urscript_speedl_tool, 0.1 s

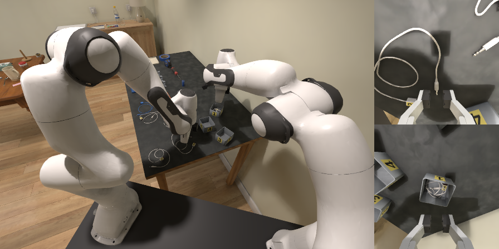R 194 585 773, 0 100 0, 21 0 98, 17. L 3 684 568, 0 100 0, 21 0 98, 20. Camera 714, 0 73 68, 100 0 0

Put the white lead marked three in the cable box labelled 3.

speedl(in_tool([0.000, 0.000, 0.000, 0.00, 0.00, 0.00]), a=5) # right
rq_move(201) # right
speedl(in_tool([0.002, 0.001, -0.127, 0.00, 0.00, 0.00]), a=5) # left
rq_move(192) # left
